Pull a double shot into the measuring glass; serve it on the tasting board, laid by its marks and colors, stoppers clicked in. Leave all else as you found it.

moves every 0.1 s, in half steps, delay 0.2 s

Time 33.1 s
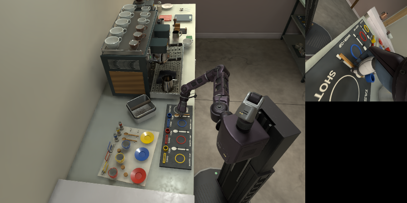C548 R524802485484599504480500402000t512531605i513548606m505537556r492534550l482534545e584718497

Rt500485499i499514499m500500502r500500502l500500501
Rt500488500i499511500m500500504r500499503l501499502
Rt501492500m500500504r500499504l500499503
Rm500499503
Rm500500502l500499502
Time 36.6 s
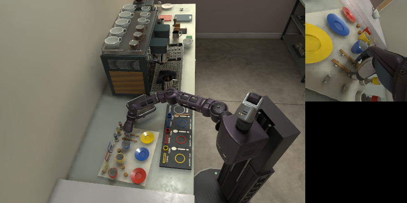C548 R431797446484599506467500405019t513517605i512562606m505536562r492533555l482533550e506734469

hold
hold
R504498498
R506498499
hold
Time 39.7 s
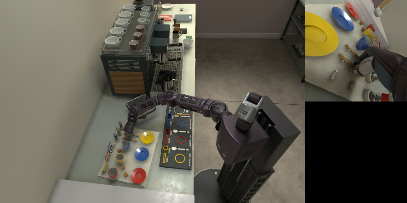C548 R432804448484599506467500405000t512531605i513547606m505537557r492534552l482533547e506738467

R515452499
R546448501e544456558
R580458501498498501500e567454575
R605472501498496501500
R614486501500496500500
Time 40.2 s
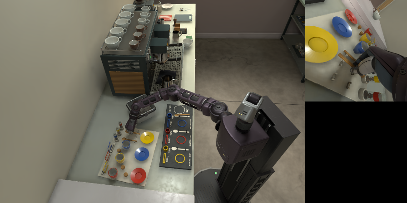C548 R440795448483598506468500405000t512531605i513547606m505537557r492534551l482534546e514730479

R616494502499496498500
R616496502499496498500
R619496502499494498500
R619496502
R621498502499496498500e596484528
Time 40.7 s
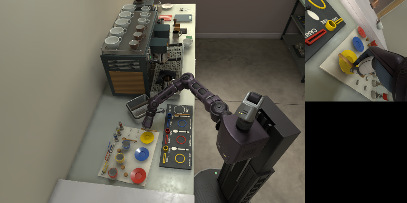C548 R470792449483598505471500404000t512531605i513547606m505537557r492534551l482534546e538724494

R618498501499496498500e596484524
R616498502499494498500e600486517
R616498502
R615506500502496499500
R609516501502496499500
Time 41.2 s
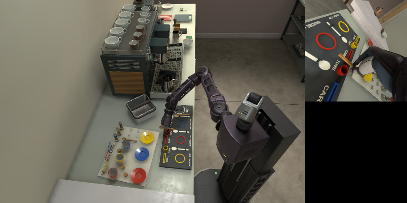C548 R501792450483598504475499403000t512531605i513547606m505537557r492534551l482534546e564720499

R580530501499496498500
R547540500
R520530499
hold
hold
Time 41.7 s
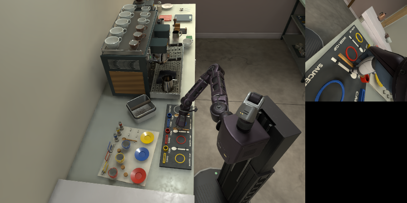C548 R519799450483598503477499403000t512531605i513547606m505537557r492534551l482534546e576717499

R501500497
hold
R499500498
hold
hold
hold
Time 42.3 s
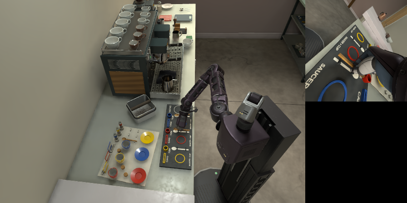C548 R520799451483599503477499403000t512531605i513547606m505537557r492534551l482534546e576717499

hold
hold
R495500496
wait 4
R500504500502496499500
R498508501501494497500
R498510501
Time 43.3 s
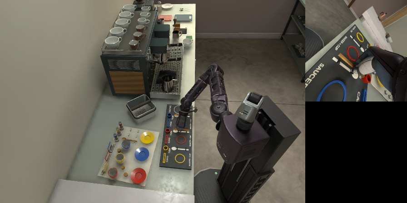C548 R519799450483599503477500403000t512531605i513547606m505537557r492534551l482534546e575717499

R499508498500498500500
R501506497
R501506497
R499506498
hold
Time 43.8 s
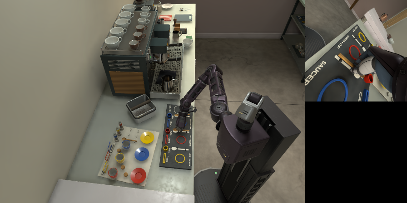C548 R519801451484599503480500402000t512531605i513547606m505537557r492534551l482534546e574718499

R498504496
hold
R501504497
R501504497
hold
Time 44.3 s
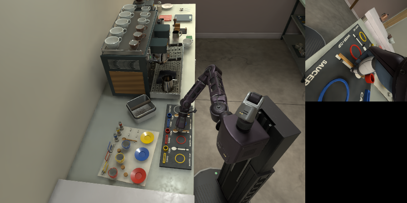C548 R519802451484599503480500402000t512531605i513547606m505537557r492534551l482534546e573718499

hold
hold
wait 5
Rt501504499i501495499
Rt500499500i500499500
Rt500498500i500502500
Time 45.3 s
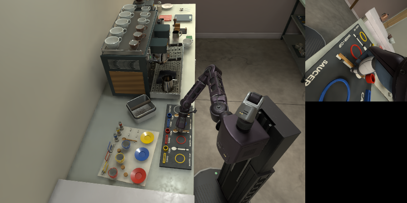C548 R519803451484599503480500402000t512531605i513547606m505537557r492534551l482534546e573718499

Rt500496500i499504500
Rt500491499i498512499m500500501r500500501l500500501
Rt500488499i499516498m500500503r500500502l500499502
Rt500493499i499511498m500500504
Ri500503499m500499503l501499502
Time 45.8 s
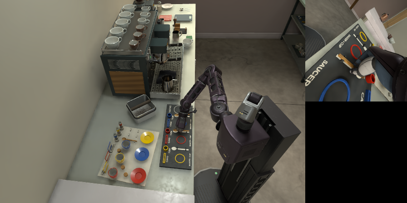C548 R519803451484599503480500402008t512525605i512553607m505537558r492534551l482534546e573718499

Rt500501500m500500502r500500502
Rm500500502l500500501
Ri500498500l500500501
Rr500500501l500500501
R498484496
R495456496
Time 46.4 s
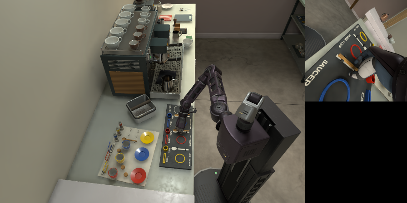C548 R519803451484599503480500402015t512520605i512559605m505536562r492534555l482533549e573718499

R477444483499504498500
R445452461498512496500
R418472444497516495500
R404492435496518493500
R401504433494520494500
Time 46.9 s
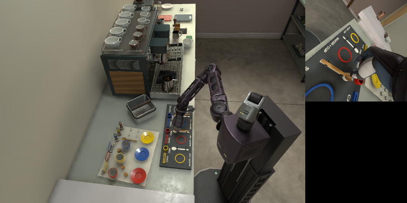C548 R509792444486599503474499404014t512520605i512558605m505536562r492534555l482533550e566717499

R401508433495520496500
R404508433497520495500
R404508435497520495500
R404510435495520496500
R404510435495520496500e408522451
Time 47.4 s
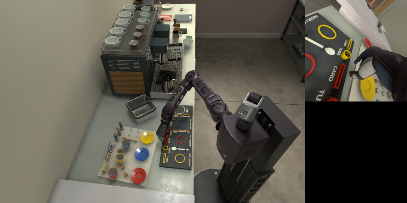C548 R483794427493600501457498410014t512520605i512558605m505536562r492534555l482533550e536726493

R405508437495520496500e411516443
R404508438497520495500
R414508444498518496500
R430506453498514496500
R457504471499510498500
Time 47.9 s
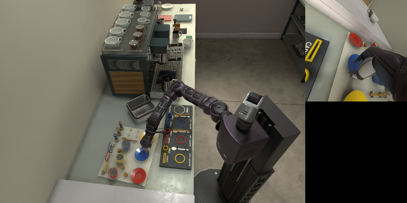C548 R459796410498600498442498418014t512520605i512558605m505536562r492534555l482533550e514731478

R482502487
hold
hold
hold
hold
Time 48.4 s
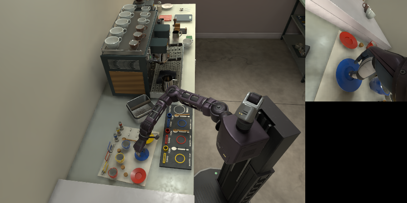C548 R453797407499600498439498421014t512520605i512558605m505536562r492534555l482533550e509733473

R503500501
hold
R504498500
hold
hold
hold
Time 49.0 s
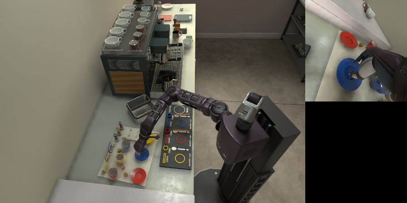C548 R453797407499600498439498421014t512520605i512558605m505536562r492534555l482533550e510733473

Rt500499500i500503500
Rt500487502i500516500m499503509r499500503l500500501
Rt498468497i500534494m498523529r498507525l500500512
Rt499459491i501543487m497556533r496535541l497517534
Rt500463485i503535485m499568518r495570530l493553533
Rt501476486m500551501r496569509l491571508
Rt502489491i504509494m501524494r501540495l492555488
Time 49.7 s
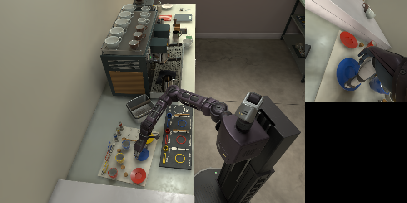C548 R453797407499600498439498421081t511481599i513601595m503583599r488565596l480548584e510733474

Ri503503498m500510496r503514494l499526482
Rt500498497r503507496l501507492
R501506502t500505505i501488509m500490508r501498503l503495504
R498520505t500511509r500490507l502495505
R498530505i500489508m500491506r500489508l501495505
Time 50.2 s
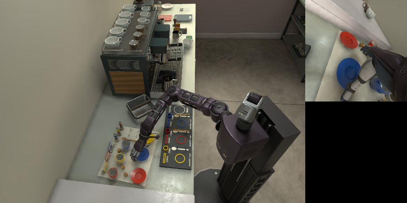C548 R453797407499600498439498421081t513470590i518608592m503608593r490609590l475602574e510733474

R499528503t500508505m500496502r500495504l500498502
R502522499t500499499i500499500m500499500r500498502
R502516499t500495496i500500501m500499501
R502508499t500499499r500499500
Rt500502502
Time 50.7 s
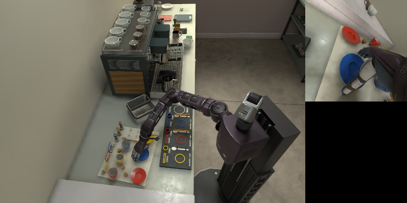C548 R453804408499600498439498421081t513478597i518598599m503598600r489598598l476595580e509736472

Rt500503502i500499500
Rt500502501i500498500m500499500
Ri500500499m500499500
Rt499502502i501497502m500495502r500495502
Rt499507503i501495502m500494501r499495502
Rt497506503m500494501r499495502
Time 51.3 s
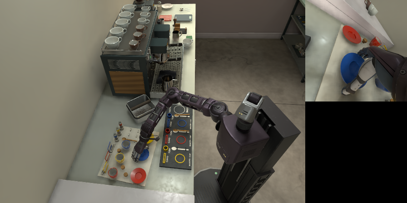C548 R453805408499600498439498421081t513481599i518596600m503597601r489598597l476595580e509736472

Rt497507502i500495502m500494501r499495502
Ri500495502m500494501r500495502
Rt498505502i500495502r500494501
Rr500494501
Rt500506502m499497500r500494501
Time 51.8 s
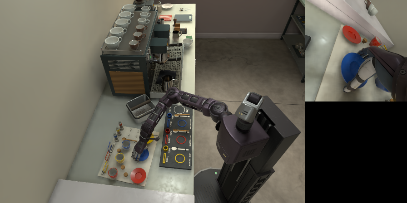C548 R453804408499600498439498421081t510485601i518591603m503590602r489590601l476595580e509736472

Ri500498500m499498500r500494501
Rr501495501
hold
hold
hold
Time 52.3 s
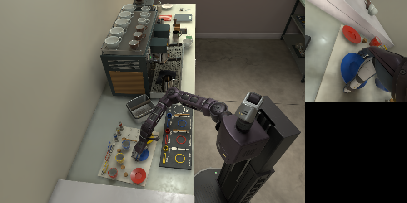C548 R453804408499600498439498421081t510485601i518590602m503590602r489586601l476595580e509736472

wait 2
R508478502498502501500
R516458509498504501500
R535452527501508502500
R557460544501512502500
R573472556500514500500
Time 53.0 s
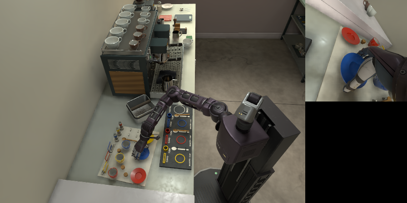C548 R455799410499600497437497422081t511486601i518590602m503590602r489586601l476595580e513733477

R580484562500516500500
R581492563500518500500
R583494562499518498500
R584496564499516498500
R584496564502516499500
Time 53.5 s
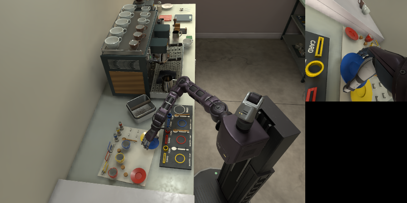C548 R474794426497600498426496432081t511486601i518590602m503590602r489586601l476595580e534727492

R582496565502516499500e597464530
R582494565500518500500e606468521
R581494563500518500500
R581496563499518498500
R582496565501518497500
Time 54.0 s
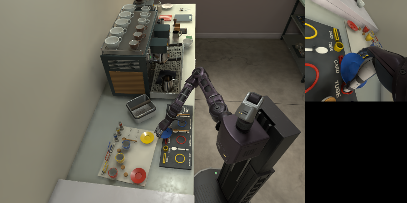C548 R496793444497600498417496445081t511486601i518590602m503590602r489586601l476595580e562718499

R581498563502516499500
R580506562500516500500
R575518560500516500500
R552530543502512499500
R528536523502506499500
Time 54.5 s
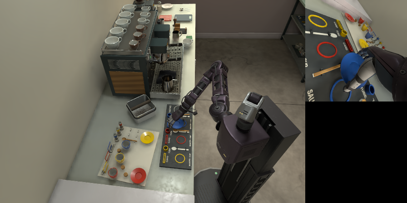C548 R518793462496600498409496459081t511486601i518590602m503590602r489586601l476595580e587707495

R511524508
R503508501
hold
hold
hold
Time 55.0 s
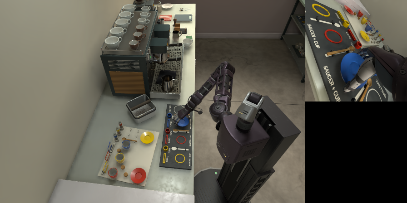C548 R523799467496600499407496463081t511486601i518590602m503590602r489586601l476595580e590710495

hold
hold
R495500496
hold
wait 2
R499506498501500497500
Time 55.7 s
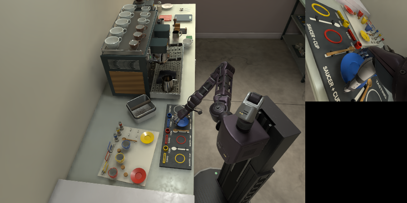C548 R523799466497600499407496463081t511486601i518590602m503590602r489586601l476595580e590711495

R499516498500500496500
R499520498
R499516498
R498508496
hold
hold
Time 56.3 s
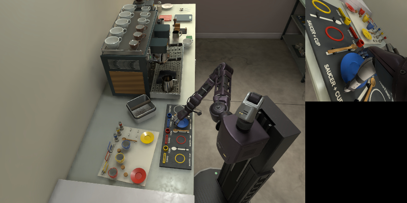C548 R523803467498600499407498463081t511486601i518590602m503590602r489586601l476595580e588714496

hold
R499500498t499503501i500499500m500499500r500498500
Rt500501500i500500501m500500501r500500501
Rt500498499i500502499m500502499r500502500l500502498
Rt500496497i500504497m500504497r500503500l500504496
Rt500492495i500509494m500508495r500512496l501505495
Rt501493495m500510496r501515493l500504497
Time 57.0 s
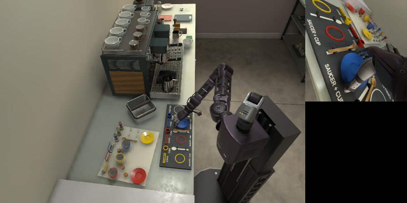C548 R523803467498600499407498463081t511483600i519592601m503592601r489588601l476596580e588714496

Rt502496498i499505498m501506499
Rt502499499i499502500m501503500r501505496
Rr500501499
Ri500501500m500501500
Rt499501500
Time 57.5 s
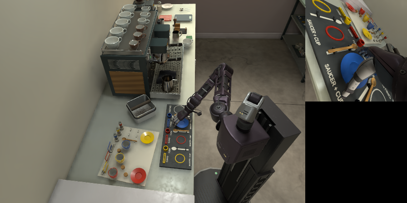C548 R523803467498600499407498463081t513477597i518600597m503601598r490602595l476599577e588714496

Rt500501500
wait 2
R498492496l500499501
R498476496
R499466498
R499466498
R499474498
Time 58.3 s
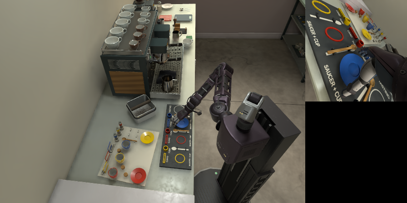C548 R523800467499600499407498463081t513478596i518601597m503602598r489602595l476598577e588709495

hold
hold
hold
hold
Rt500502502i501497502m500498501r500492503l500499501
Rt500506505i501493505m501494504r500464503l500486509
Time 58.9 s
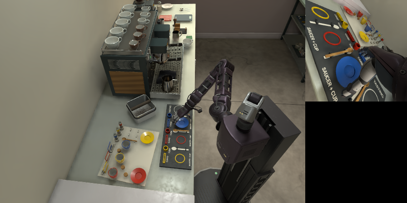C548 R523796467498600499407498463081t513478596i518601597m503602598r489602595l476598577e588706495

Rt498510506i502492505m502491506r501438483l504452508
Rt501509505i501491505m502490506r502443461l506437485
Rt500507503l505453465
Rl503480465
Rr501499492l501497484
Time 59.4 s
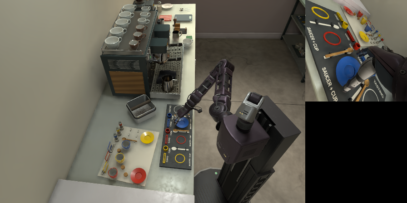C548 R523796467498600499407498463081t513488603i520591603m505591605r491535565l481535569e588706495

Rr501500496l501500497
R508498507502500499500t500505501i500494501m500495500r500500496l500500497
R526498527503500496500r500500498
R544496549502500495500t500504501m500495500l500500498
R558496567502500495500m500498500
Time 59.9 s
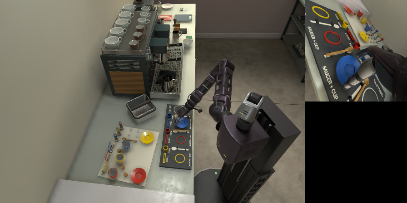C548 R526796469500600500407500462080t513493604i519585605m505586605r492534556l482533551e588702494

R568496577503500494500
R570496581502500492500
R563496571502500492500
R551496557503500494500
R532496535
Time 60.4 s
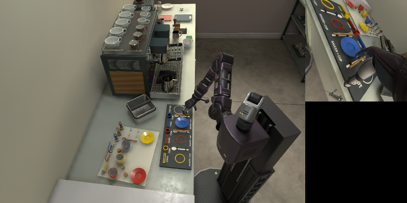C548 R543795489505600501408505462077t513494605i519584605m505584605r492534556l482533550e581688490

R514498513
R503500501
hold
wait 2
R496510497
R495522496
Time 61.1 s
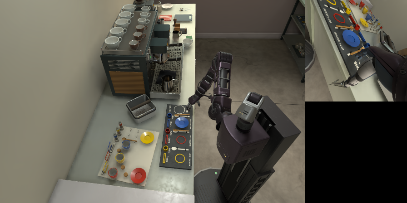C548 R547795494507600502408507463077t513495605i519584605m505584605r492534556l482533550e581687490

R494528494
R496524493
R498514492
R497504490
R497500490
